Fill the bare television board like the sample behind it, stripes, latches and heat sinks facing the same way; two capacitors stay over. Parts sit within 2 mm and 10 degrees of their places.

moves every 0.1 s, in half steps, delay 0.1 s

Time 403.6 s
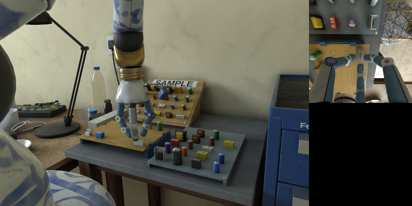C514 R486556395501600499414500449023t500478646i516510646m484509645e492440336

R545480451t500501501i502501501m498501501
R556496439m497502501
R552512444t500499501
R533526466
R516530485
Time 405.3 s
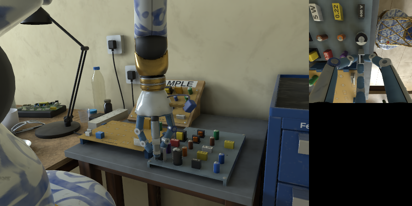C514 R499562381501600499414500449016t500484647i514508647m485508647e497438328

R500508500t500505500i495497499m505498500
R500504500t500505500i494497499m505498500
Rt500499500i499499499m505498500
Rm505497500
Rt500499499m505497500
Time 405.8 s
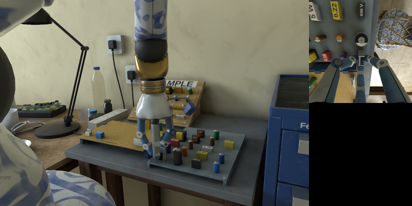C514 R499563381501600499414500449007t500487647i510507647m492505647e497439329

Rt500503499i497498499m502499499
Rt500507498i492496497m505497496
Rt500508497i490494495m507496495
Rm507496495
hold
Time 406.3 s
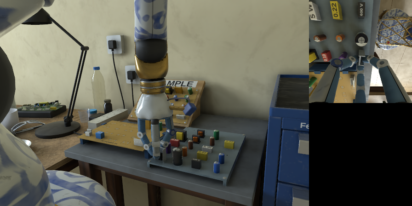C514 R499564381501600499414500449004t500488647i510506647m493504647e497439329

hold
hold
hold
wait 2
R500494500
R500486500
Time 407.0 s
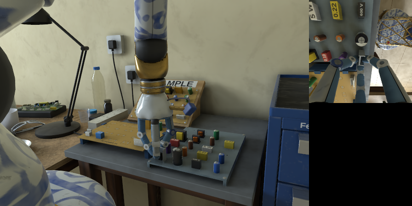C514 R499563381501600499414500449004t500488647i509506647m494504646e497439329

R500472500
R496460505
R488460525
R477466549m506497497
R461480576
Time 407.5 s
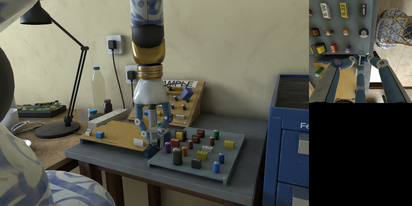C514 R497555385501600499414500449004t500488647i509506647m494504646e495436326

R450492595
R446498607
R446500607t500507496i491494494m507497496
R446500607t500508496i489493493m508497495
R446500607503500501500i488492493m509496495
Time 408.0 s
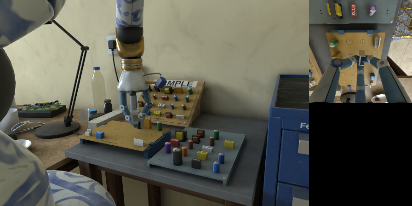C514 R483553412501600498414500449004t500488646i509506647m493504646e492445343

R449500604t500509496i488492493m510495495
R453502599503500501500
R463510575
R477516549m509496494
R491514523
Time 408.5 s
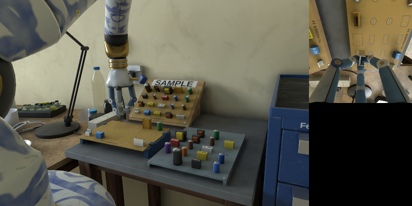C514 R471554437501600498414500449003t500489646i509506647m494504647e484461362

R499512506t500507496i490493493m508497495
Rt500506497i491493495m506498497
hold
hold
Ri491493494
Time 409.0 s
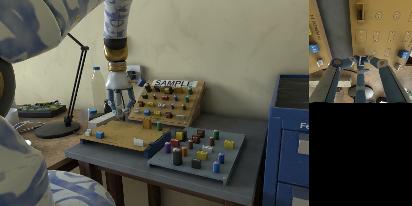C514 R470556438501600499414500449004t500489646i509506647m493505646e483464365

hold
hold
hold
R498502501500494500500
R498506501500484500500
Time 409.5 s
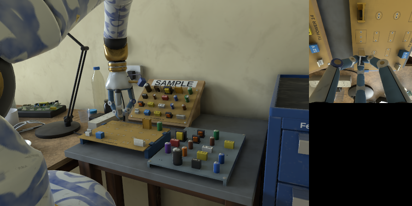C514 R470556439501600499414500448004t500489646i509506647m493505646e483463364

R497510499499480498500
R499510498
R498506501
R500506500
R500506500
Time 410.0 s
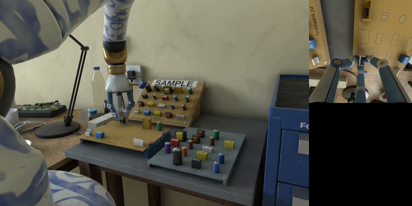C514 R470559439501600499420500440004t500489646i509506647m493505646e483465365

R500506500
R500504500
hold
hold
Rt499506497i491494495m506498497
Rt500503499i496497498m502499499
